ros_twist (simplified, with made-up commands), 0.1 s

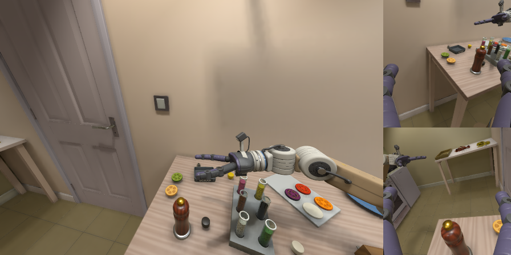R 384 -149 264, 31 95 -7, 88 -31 -35, 126, tips 0 -74 146, 0 74 147. L 346 321 259, 50 -86 -10, -85 -51 13, 126, tips 0 75 146, 0 -74 147. Base. Head -19 25. Camera 111 -31 520, 86 -29 -42, -32 -95 0

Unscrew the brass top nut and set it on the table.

right_twist: {linear: {x: 0.000, y: -0.005, z: -0.001}, angular: {x: 0.00, y: 0.00, z: 0.00}}
right_gripper: {position: 0.126}
right_thumb: {thumb_x: 0.000, thumb_y: 0.000, thumb_z: 0.000}
right_index: {index_x: 0.000, index_y: 0.000, index_z: 0.000}
left_twist: {linear: {x: 0.000, y: -0.005, z: 0.001}, angular: {x: 0.00, y: 0.00, z: 0.00}}
left_gripper: {position: 0.126}
left_thumb: {thumb_x: 0.000, thumb_y: 0.000, thumb_z: 0.000}
left_index: {index_x: 0.000, index_y: 0.000, index_z: 0.000}
cmd_vel: {linear: {x: 0.049, y: -0.069}, angular: {z: 0.22}}
head: {pan: 0.00, tilt: 0.00}
